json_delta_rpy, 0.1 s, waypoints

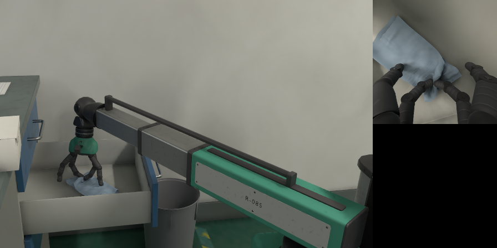R 572 -655 440, 10 17 -98, 98 -18 7, 123, tips 19 -70 147, 18 69 147, -18 5 141, -18 -9 145. Camera 459 675 1180, -17 -91 -38, -99 16 4

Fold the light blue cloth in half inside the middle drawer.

{"arm": {"position": {"x": -0.4, "y": -0.3, "z": 14.1}, "rotation": {"roll": 0.2, "pitch": 0.1, "yaw": -0.2}, "grip": 0.97, "thumb": {"thumb_x": -0.7, "thumb_y": 0.7, "thumb_z": -0.2}, "index": {"index_x": 0.0, "index_y": -0.2, "index_z": 0.1}, "middle": {"middle_x": 0.0, "middle_y": -12.1, "middle_z": -6.3}, "ring": {"ring_x": 0.0, "ring_y": 7.1, "ring_z": -1.7}}}
